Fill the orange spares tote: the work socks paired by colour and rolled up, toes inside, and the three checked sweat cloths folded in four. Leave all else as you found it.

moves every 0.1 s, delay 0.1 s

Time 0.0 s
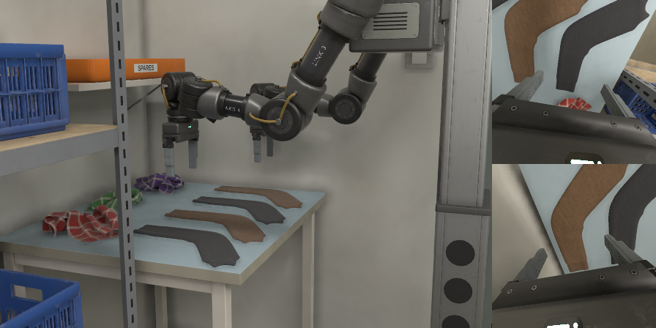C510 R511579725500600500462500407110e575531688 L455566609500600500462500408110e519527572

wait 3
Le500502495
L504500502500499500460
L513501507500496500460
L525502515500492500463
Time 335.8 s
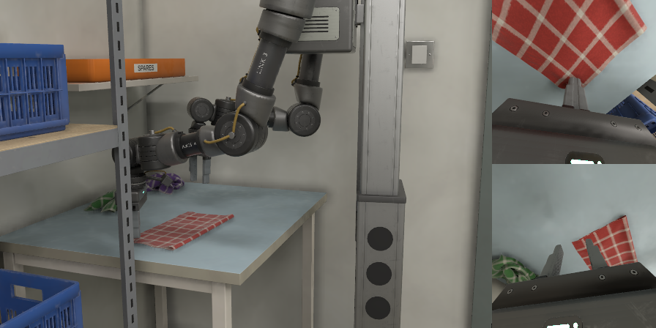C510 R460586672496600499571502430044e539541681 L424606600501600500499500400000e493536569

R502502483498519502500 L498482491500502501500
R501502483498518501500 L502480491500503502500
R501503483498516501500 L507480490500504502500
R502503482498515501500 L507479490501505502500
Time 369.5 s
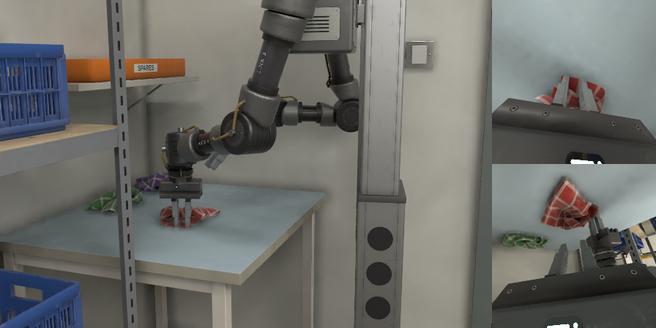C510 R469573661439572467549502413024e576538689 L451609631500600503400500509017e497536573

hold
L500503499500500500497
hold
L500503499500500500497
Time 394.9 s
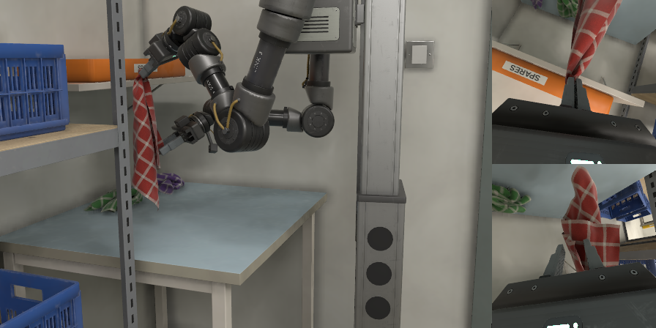C510 R433559651422548459547500412036e550541682 L428505637434557549453520414002e494535574

R499500500
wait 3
R500500500500500500493
hold
hold
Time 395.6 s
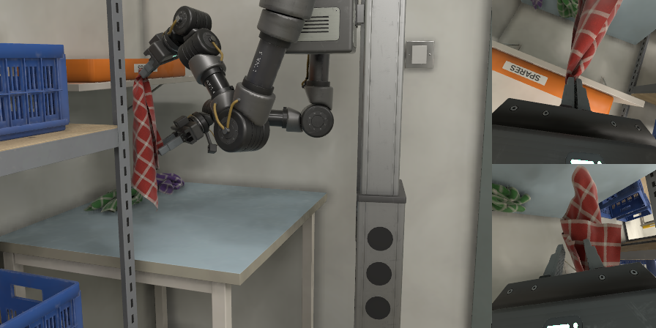C510 R432559651422548459547500412032e549541681 L428505637434557549453520414002e494535574

R500500500500500500493
hold
R501499500500500500493
hold
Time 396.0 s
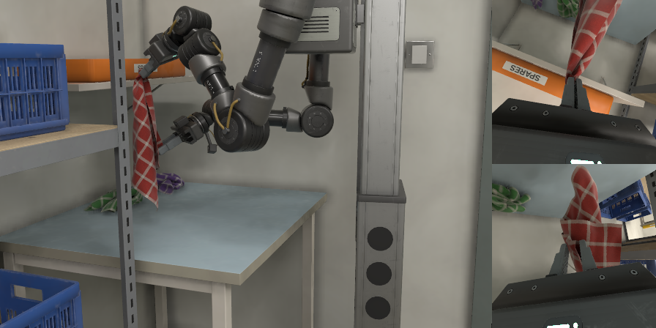C510 R432559651422548459547500412022e549541681 L428505637434557549453520414002e494535574

R500500500500500500494
hold
R500500500500500500497
hold
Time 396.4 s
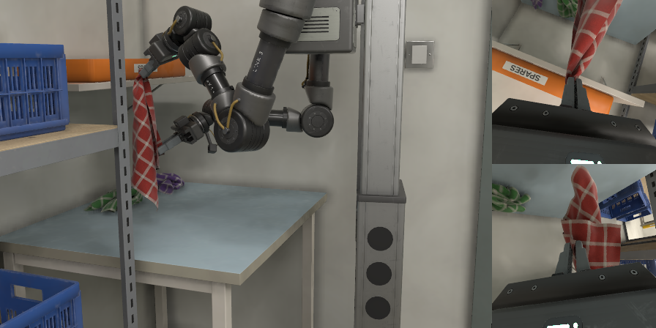C510 R432559651422548459547500412003e549541681 L428505637434557549453520414002e494535574

R500500500500500500497
R500500500
hold
R500500500500500500504
hold
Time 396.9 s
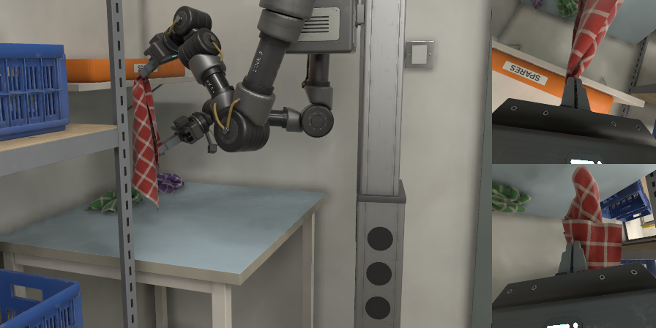C510 R432559651422548459547500412002e550541681 L428505637434557549453520414002e494535574

hold
hold
hold
R501499500 L500500500497502502500
R501498500502500500500 L500500499494504504500
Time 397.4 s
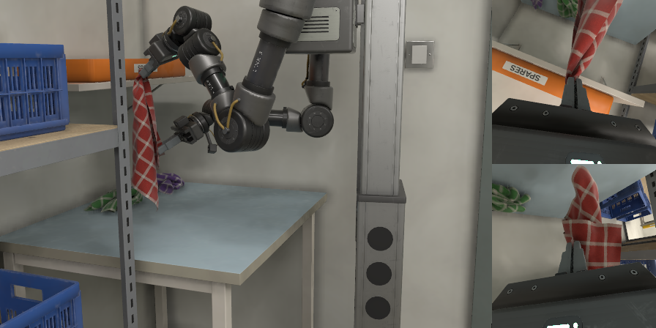C510 R432559651422548459547500412002e550541681 L428505637434557549452519414002e493535574

R502498501504499500500 L500501499491507506500
R502498501505499501500 L500501498489510508500
R503498502505499501500 L500501498487511509500
R503498502505499500500 L500501498487511509500
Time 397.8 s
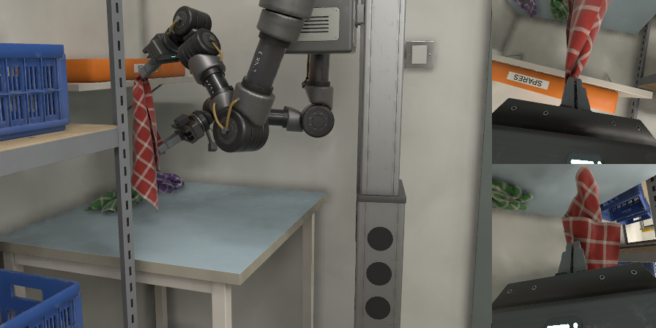C510 R433558652422549461548506412002e550541682 L428505637434558548442502419002e493535574

R503497502506499500500 L500501498487512509500
R503497502506499500500 L500501498487512509500
R503497502505499500500 L500501499487511510500
R503498502505499500500 L499501498486511510500
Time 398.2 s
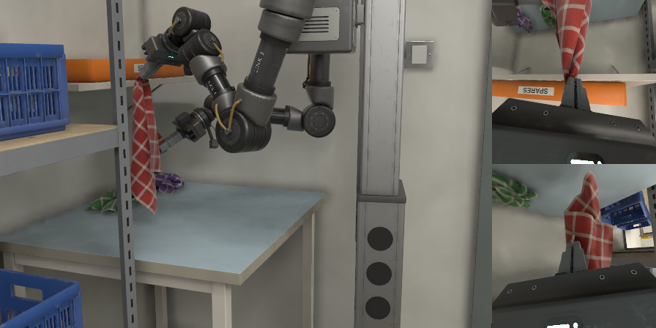C510 R434557653423552463549511413002e551541682 L428506636435558548432483429002e495535574

R502498501506499501500 L499501498487512509500
R502498501506499501500 L500501498487512509500
R503497502505499501500 L501501499487511510500
R503497502505499500500 L500501498487511510500
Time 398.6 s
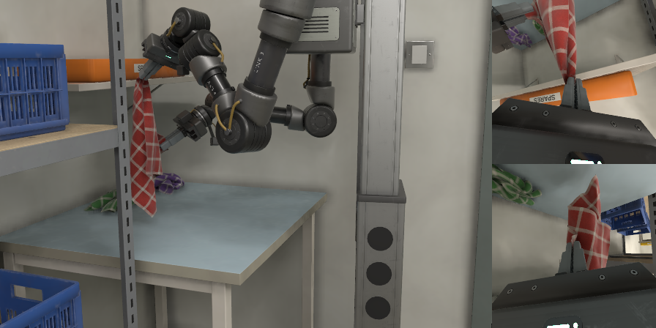C510 R435556653423554466550519416002e552541682 L427506635435559548425459447002e494535573

R503497502506499500500 L499501498487512509500
R502497502506499500500 L499501498487512509500
R504497503506499500500 L500502497486511509500
R504496504506498500500 L501504496486511508500
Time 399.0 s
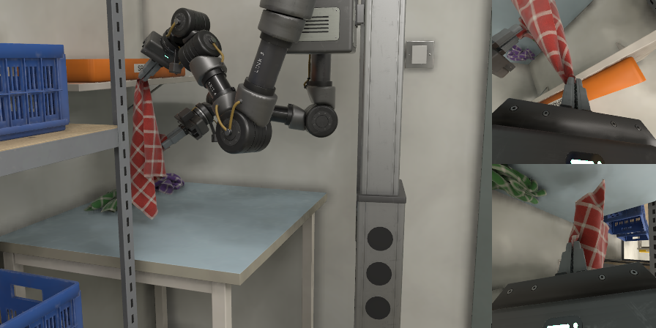C510 R436555654423556470551525418002e552541682 L427507635435559548425442468002e494536573

R505495505507498499500 L501505495486512507500
R505495506507498499500 L501506494486512507500
R505494506508498499500 L500506494486512507500
R505495506508498499500 L500506494486511507500
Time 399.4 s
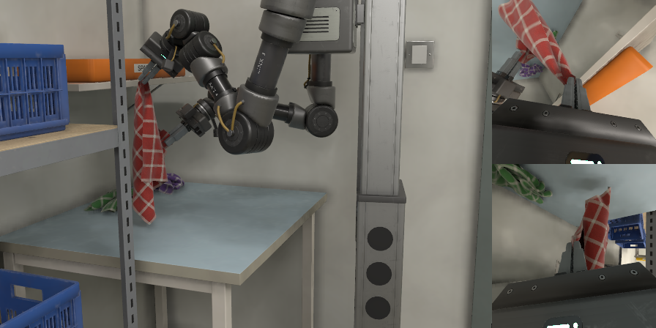C510 R438553656425560473554532422002e552541684 L427509632437562547428431493002e496536573

R505494505508498499500 L501506494486512507500
R506495506507498498500 L501507494486512508500
R506495505507498498500 L501507494486512507500
R506495506507498499500e500500501 L500506494485511507500
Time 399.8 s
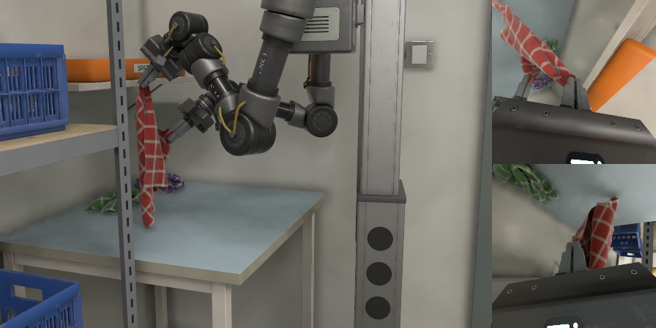C510 R440552658426564477556538427002e552541686 L428511630438564545434426514002e497537572

R505494506508498499500e501500501 L500506494486511507500
R505494506508499499500 L500506493486512507500
R506493507508498498500 L501509493486513506500
R508491508508498498500 L502511492486513505500
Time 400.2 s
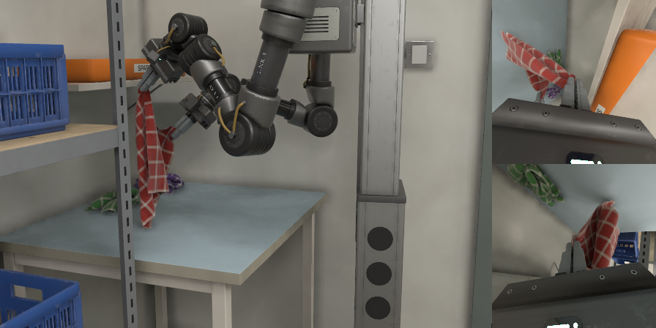C510 R443549661428567482559545433002e552541688 L428514628439567542447426542002e497537570

R508489510508497497500e495500497 L503513492486513504500
R508488510508497496500e496500479 L502513491486513504500
R509488509508497496500e497500466 L502513491485513504500
R509488509509497496500e496499476 L502514489485513504500
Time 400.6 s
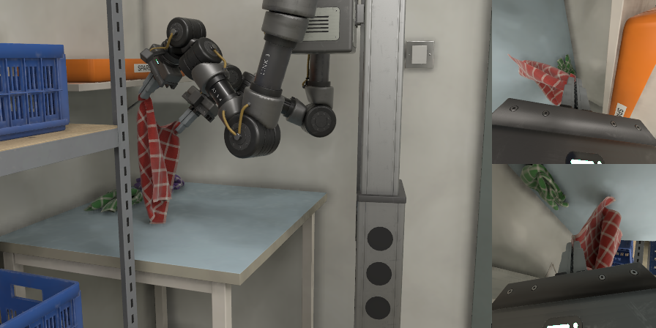C510 R446545665432572487564549441002e550541682 L429519624442572539461434564002e500538569

R508488510509497496500e495499485 L502514490486513503500
R508488511508497496500e494500491 L502514491486513503500
R509487512507497497500e494500494 L502514492486513503500
R510486511506497497500e495500494 L502514491486514503500
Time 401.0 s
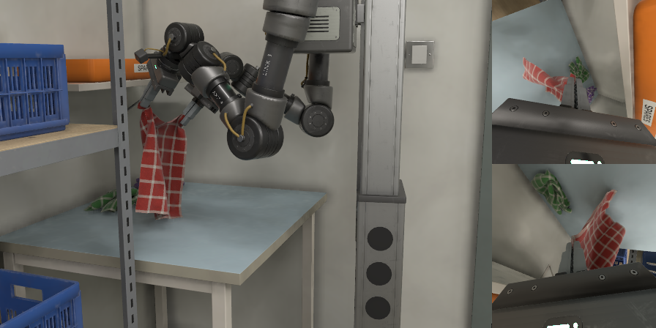C510 R449540669436576492569552449002e548541677 L429525621446576535476446581002e501538566

R510484510506497498500e495499494 L502514490487514502500
R510484510506497498500e494500496 L502514490487514502500
R509487509 L502513492489512502500
R506490507503499499500 L501509495492509501500
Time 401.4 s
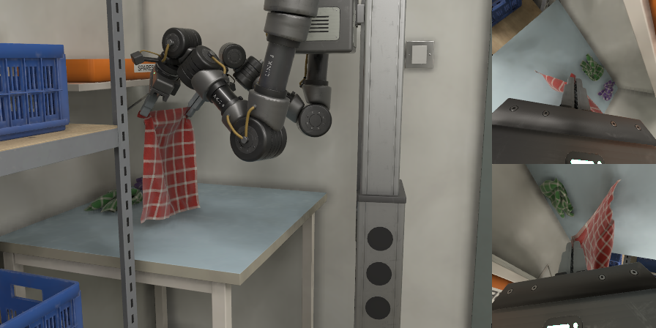C510 R453534672438578495572554456002e546541675 L430531617450580531494461592002e503539565

R504493505502499499500 L501505497495505501500
R502496504 L500503498497503500500
L500502498498501500500
hold
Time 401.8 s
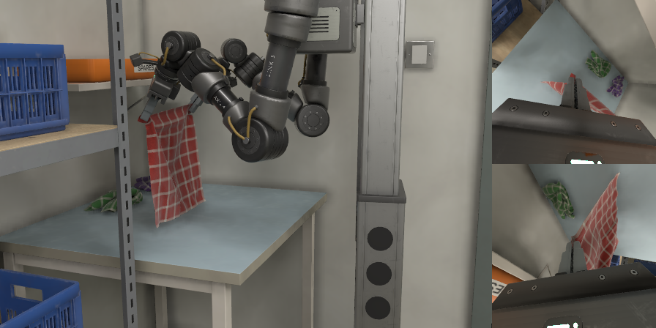C510 R454532674439579496573554457002e545541675 L431532616451582530500465594002e504539566

hold
L499499499
hold
hold
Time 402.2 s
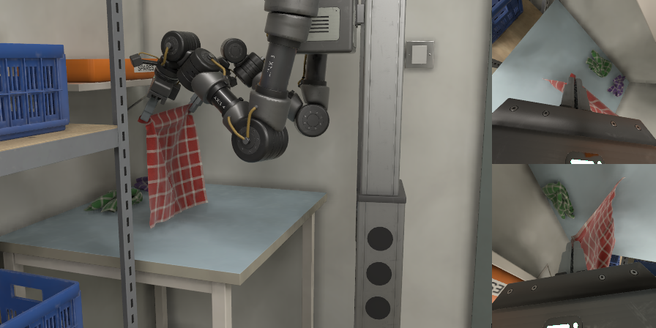C510 R454532674439579496573554457002e545541675 L431532616451582530500466594002e504539565

hold
hold
hold
hold
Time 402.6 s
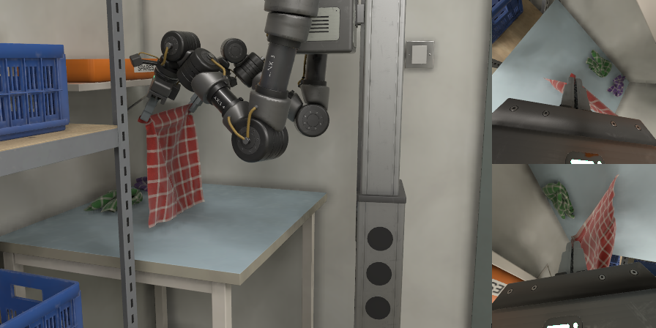C510 R454532674439579496573554457002e545541675 L431532616451582530500466594002e504539565

hold
hold
hold
hold
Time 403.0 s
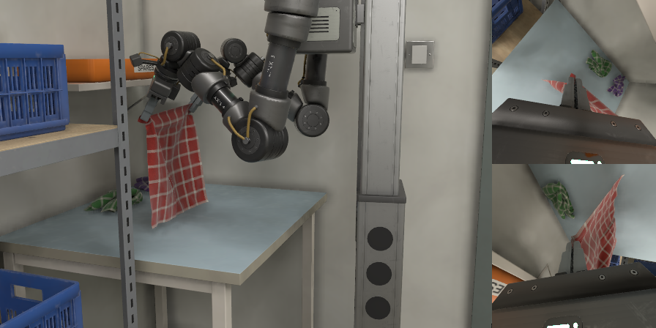C510 R454532674439579496573554457002e545541675 L431532616451582530500466594002e504539565

hold
hold
hold
hold
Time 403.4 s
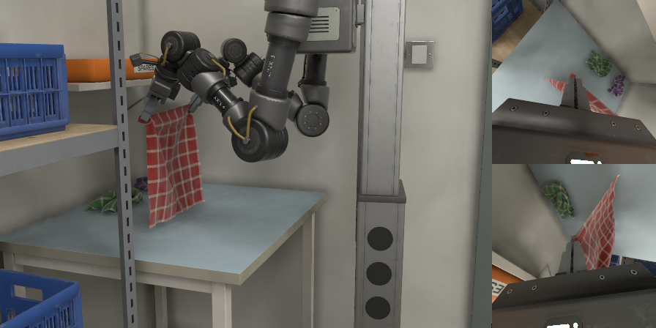C510 R454532674439579496573554457002e545541675 L431532616451582530500466594002e504539565

hold
hold
hold
hold
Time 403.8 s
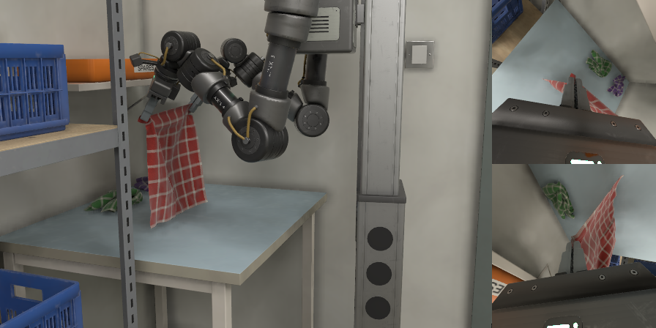C510 R454532674439579496573554457002e545541675 L431532616451582530500466594002e504539565

hold
hold
hold
hold
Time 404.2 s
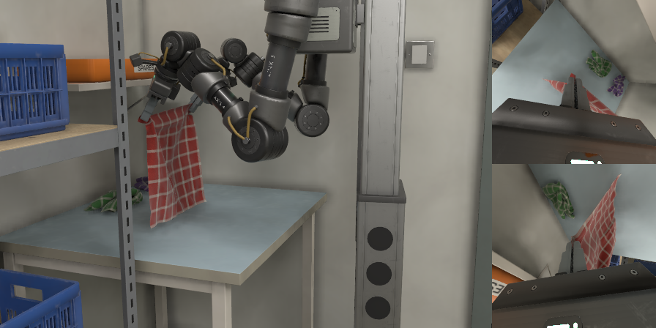C510 R454532674439579496573554457002e545541675 L431532616451582530500466594002e504539565

R496500499502499500500 L499499497500498500500
R490499497503497500500 L498499493501496500500
R483499494503495501500 L497499489502494500500
R478500490503493501500 L496499486502493500500
R475499489504493501500 L496498485502492500500
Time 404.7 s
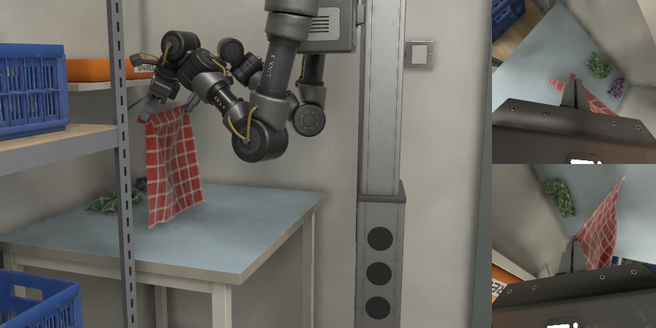C510 R451532673439579496574555462002e541540676 L430532614450582529496465593002e504539564

R474499489505492500500 L497499485502492500500
R474499490505492500500 L497499486502492499500
R475499489505492501500 L497499486502492499500
R475499489504493501500 L497499485502492500500
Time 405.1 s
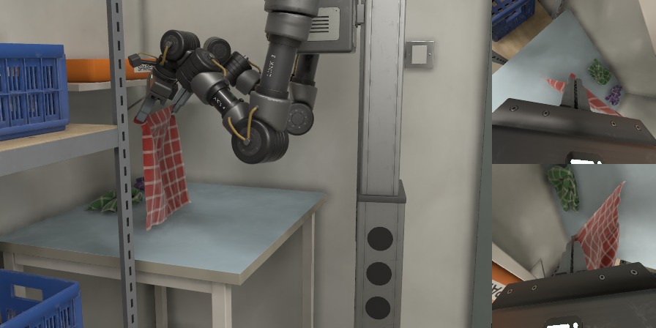C510 R441532669439579495577557473002e532539676 L429532609448581526486462591002e504539560

R475499489504492501500 L497499485502492500500
R475499489504492501500 L497499485502492500500
R476499489505493501500 L497499486502493499500
R480499492504494500500 L498499488501494499500
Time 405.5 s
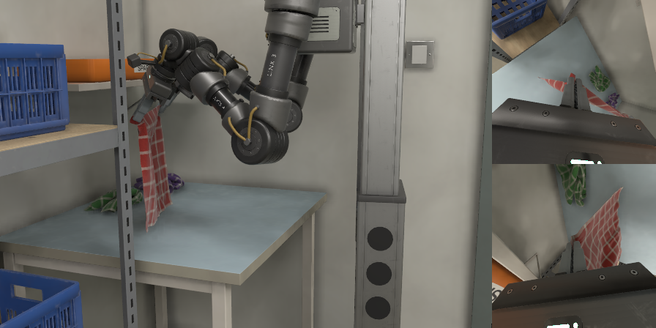C510 R431532664439579493579560484002e524537676 L428531603445581522476460588002e504539556

R485499494503495500500 L498499492501495499500
R491499496 L499499495
R495499498501498501500 L500500496501498500500
R498500499
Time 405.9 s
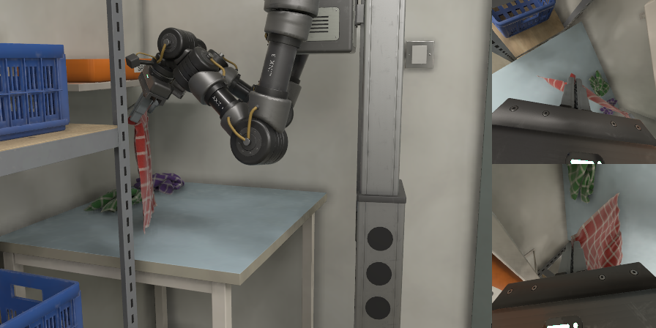C510 R424531661439579492579560492002e517535677 L427531599445581520470458586002e503539554

R499500500
hold
hold
hold
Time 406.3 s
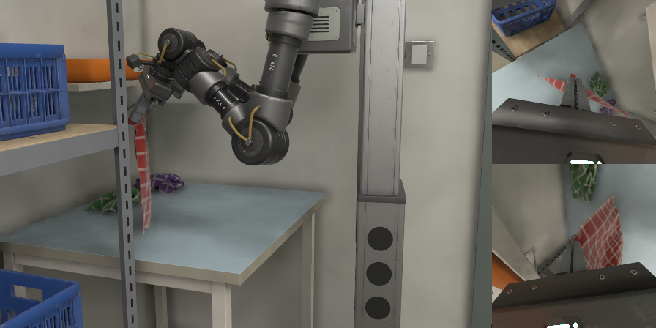C510 R424531661439579492579561493002e517535676 L427531599445581520469458585002e504539554

hold
R507503500500500499500 L506503500
R513507501501500498500 L512507501500500499500
R521512501501499496500 L521512501500501497500
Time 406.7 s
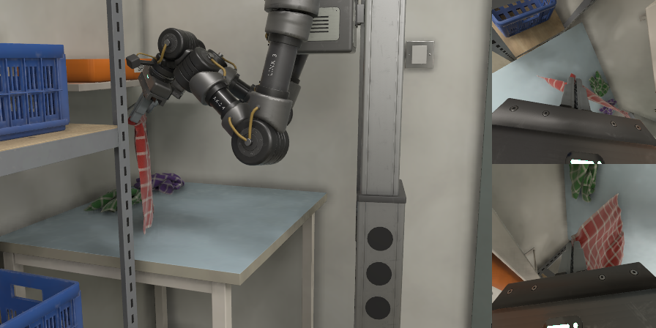C510 R425532661440579492580560493002e519536676 L428532599445581520469458585002e505540553

R526515501501498495500 L526515501500501496500
R530517501501498495500 L530517501501501496500
R530517501501499495500 L530518501501500496500
R530519502501499495500 L530519501501500495500
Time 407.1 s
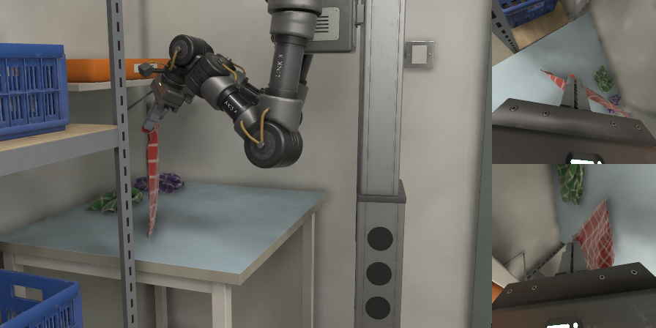C510 R435538662444583492583556496002e528538675 L438538599449583521468459585002e515541549

R529520502501498494500 L529520501500501494500
R528521502501498494500 L528521501499501494500
R527521501501499493500 L528522501499501493500
R527522501502499493500 L527522501499500493500
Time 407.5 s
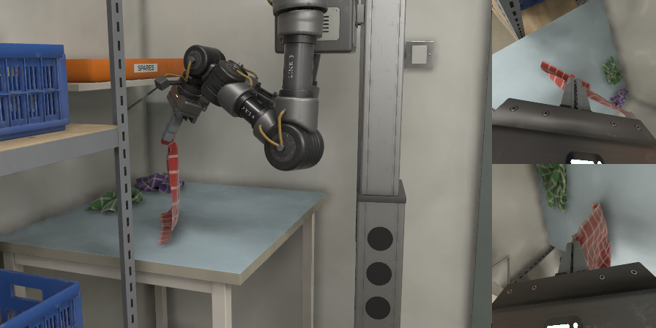C510 R446546662451587492587549498002e539540674 L449546600455587521466461586002e524541545

R527522501502499493500 L527522502499500492500
R528523502501498493500 L527522502498501492500
R528522502501498493500 L528522501499501492500
R528522501501499493500 L528522501499501493500
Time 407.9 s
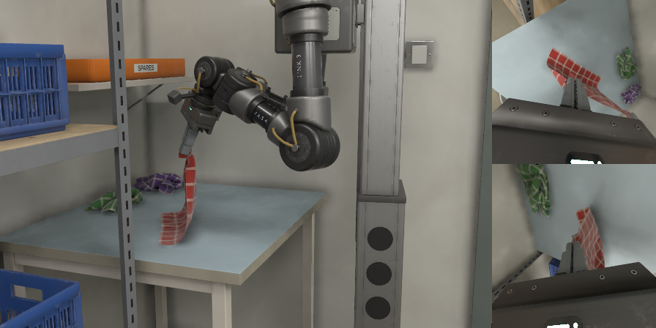C510 R457554663459591493591541501002e548541674 L460554600465591520463466587002e532540544

R528522501501499493500 L528522501499500493500
R527522501501499493500 L527522501498500494500
R527522501501499493500 L527522501498500493500
R527522501501499494500 L527522501498501493500
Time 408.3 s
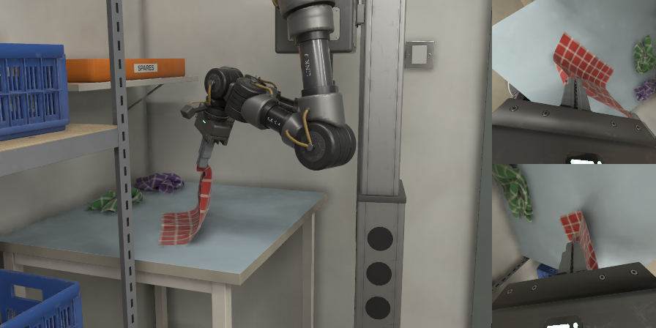C510 R468563663468595494595532502002e557541676 L471563601473594519461471587002e539539540

R527522501501499494500 L527522502498500493500
R528521502501499494500 L528521502498500494500
R528520502501500494500 L529520501498500494500
R529518501500500494500 L529518501498501494500
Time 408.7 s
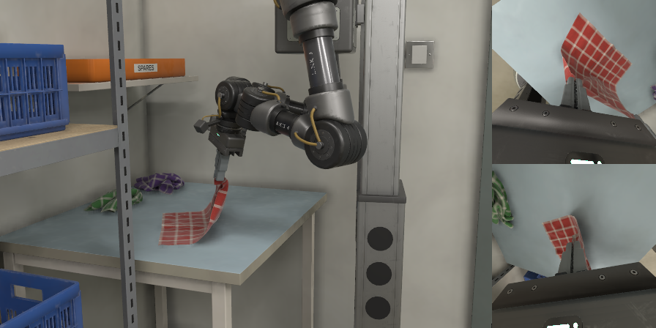C510 R478572664476597495597524504002e565540678 L481572601481597516459477588002e543537537

R529517501500500495500 L529517501498501495500
R525514501500500496500 L525514501499500496500
R519510501501500497500 L519510500499500497500
R512506501 L512506501
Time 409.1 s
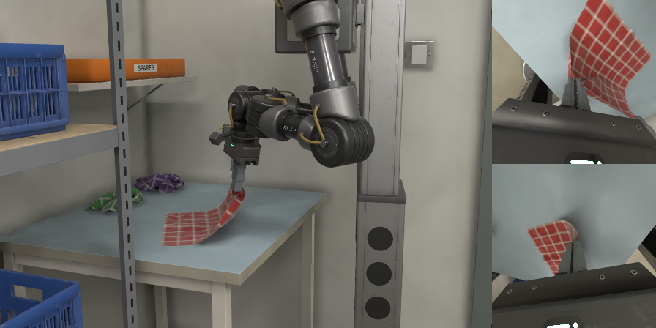C510 R489578664482598495598518504002e573539681 L492578602487598514458482589002e545536533

R507504501 L507504501499500498500
R502502501500500499500 L502502500500500499500
hold
hold
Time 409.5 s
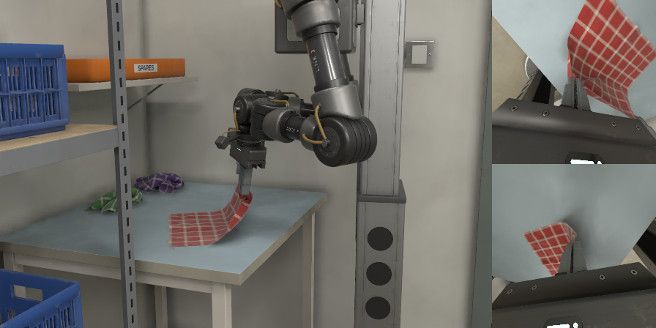C510 R491579665484599496599517504002e574538681 L494579602489598514457483589002e546535532

hold
L500500500
R500500500
Re500500510
Re498501521
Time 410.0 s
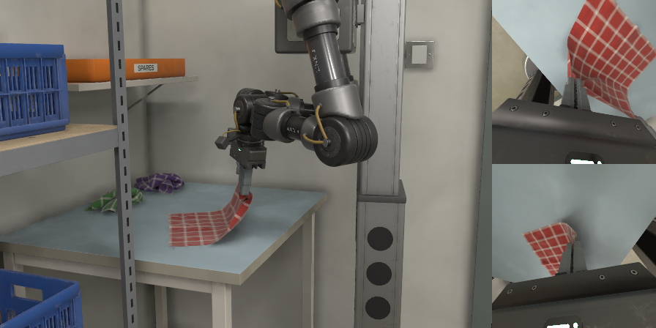C510 R491579664484599496599516504002e574538682 L494579602489598514458483589002e545535532

Re496501527
Re495500527
Re493500527
R497501500e490501519 L498500500499501499500
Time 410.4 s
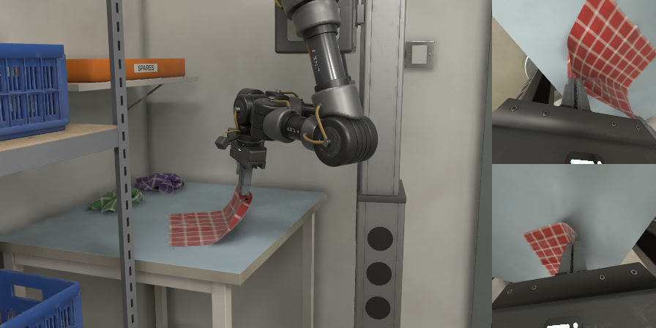C510 R491579664484599496599516504002e573539690 L494579602489598514458483589002e545535532

R493502500500499498500e488503505 L495501500
R485503500501498497500e482504491 L490503501498502499500
R479504500502498495500 L485504500496504499500
R474505500502498494500 L481505500495505498500
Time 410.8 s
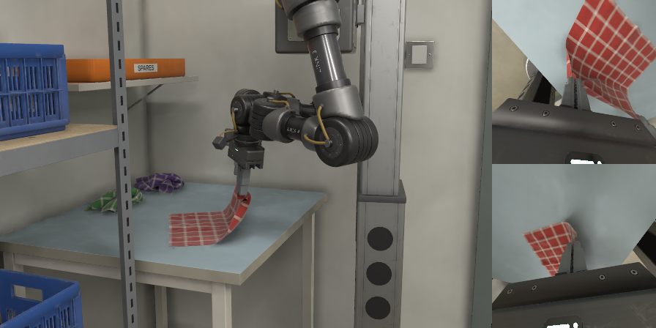C510 R488580664486599496599514506002e565540692 L492580602491599512459485590002e545537537

R473506500502498493500 L480505501495505498500
R473507500502497494500 L480505501495504498500
R473507500502497494500 L479506500495505498500
R475508499502498493500 L479508499496505498500
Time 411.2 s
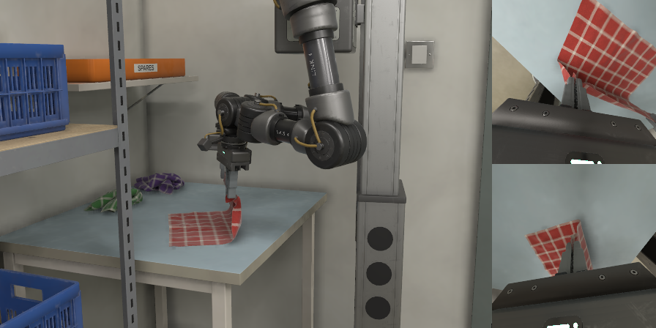C510 R478582665494600498599506509002e555541687 L485582602494600507465491593002e542539543

R476510497502498492500 L478511498497505497500
R476512497502498492500 L476512497497505497500
R476513497502498492500 L476513497497505497500
R476513497501498492500 L476514497497505498500
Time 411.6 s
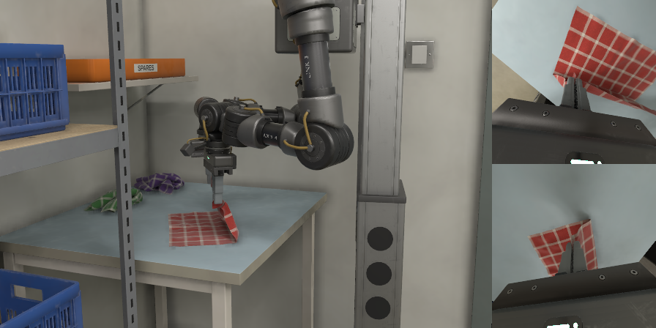C510 R467587664506600501599494512002e537540682 L475586601498600502472498596002e535541553

R477514497501499493500 L477515497498504498500
R478515497501500493500 L477515497498504499500
R478516497502500492500 L477515497499504499500
R480514497502500493500 L480514497499504499500
